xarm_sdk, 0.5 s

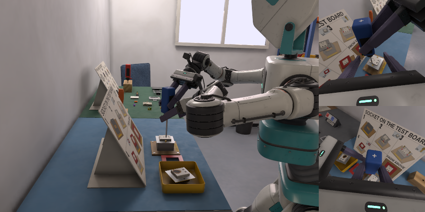R 505 39 218, 38 64 -67, 86 -51 0, 42. L 477 36 167, 70 -42 -57, -51 -86 0, 90. Base. Camera 190 1054 507, 31 -91 -27, -94 -33 4
right.set_servo_cartesian([504.6, 38.7, 218.0, -180.0, -47.7, 59.2])
right.set_gripper_position(277)
left.set_servo_cartesian([477.3, 36.3, 166.8, 180.0, -55.1, -31.0])
left.set_gripper_position(596)
base.move(0.0, 0.0, 0.0)

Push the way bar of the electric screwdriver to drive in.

right.set_servo_cartesian([504.8, 37.9, 219.1, -180.0, -47.6, 59.1])
right.set_gripper_position(211)
left.set_servo_cartesian([485.4, 11.1, 167.4, 180.2, -55.0, -31.2])
